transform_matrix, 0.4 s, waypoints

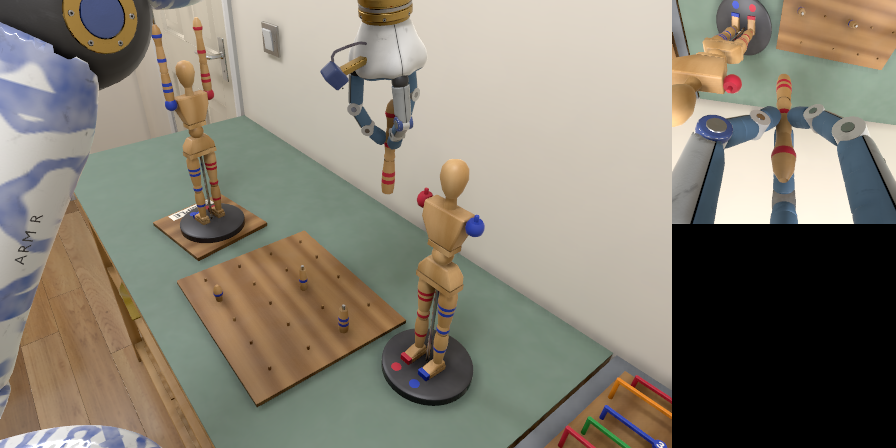R 603 148 368, 15 3 -99, 33 94 7, 8, tips 0 -12 146, 10 6 146, -11 6 146. Base. Camera 204 -283 624, 48 67 -56, 81 -59 -1
matrix: -0.932 0.333 0.145 0.603 0.340 0.940 0.027 0.148 -0.127 0.075 -0.989 0.368; gripper: 0.008; thumb: 0.000 -0.012 0.146; index: 0.010 0.006 0.146; middle: -0.011 0.006 0.146
base: 0.000 0.000 0.000

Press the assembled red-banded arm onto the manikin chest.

matrix: -0.913 0.384 0.140 0.614 0.390 0.921 0.015 0.089 -0.124 0.068 -0.990 0.416; gripper: 0.011; thumb: 0.000 0.008 0.134; index: -0.013 -0.009 0.128; middle: 0.015 -0.006 0.128
base: 0.000 0.000 -0.001
